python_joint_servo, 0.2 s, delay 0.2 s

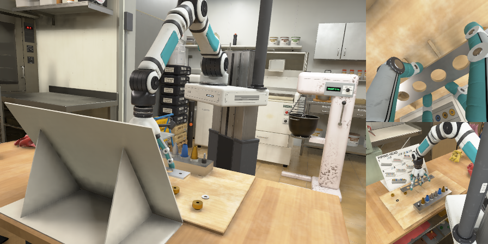R joints -35 52 85 0 42 0, 560 350 73, 1 0 -100, 82 57 1, 55, tips 0 -25 146, 91 -29 144, 24 34 146, -24 34 146, -89 -29 145. Torso joints 821. Base. Camera 830 1071 361, -48 -85 -19, -87 48 6
arm.servo_j([-0.608, 0.903, 1.489, 0.001, 0.740, 0.006])
arm.gripper.move(0.055)
arm.move_thumb(0.000, -0.025, 0.146)
arm.move_index(0.091, -0.029, 0.144)
arm.move_middle(0.024, 0.034, 0.146)
arm.move_ring(-0.024, 0.034, 0.146)
arm.move_little(-0.089, -0.029, 0.145)
torso.move(0.821)
base.move(0.000, 0.000, 0.000)

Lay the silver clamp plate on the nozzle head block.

arm.servo_j([-0.609, 0.655, 1.874, 0.001, 0.609, 0.007])
arm.gripper.move(0.041)
arm.move_thumb(0.000, -0.008, 0.138)
arm.move_index(0.091, -0.029, 0.145)
arm.move_middle(0.021, 0.020, 0.142)
arm.move_ring(-0.021, 0.021, 0.143)
